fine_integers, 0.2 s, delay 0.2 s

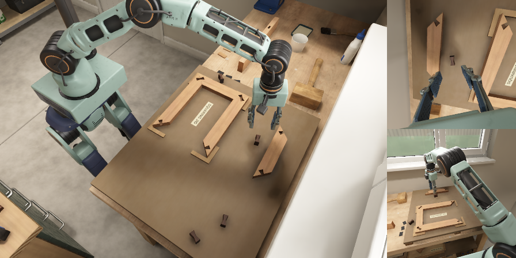R 666 226 135, 8 3 -100, -91 -41 -9, 60. Base. Camera 754 -329 864, -31 46 -83, 83 55 0
66639,22633,13482,-25791,16639,-798,5955,0,0,0

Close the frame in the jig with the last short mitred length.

73342,19179,12229,-22581,20444,-1370,5956,-4,-19,0
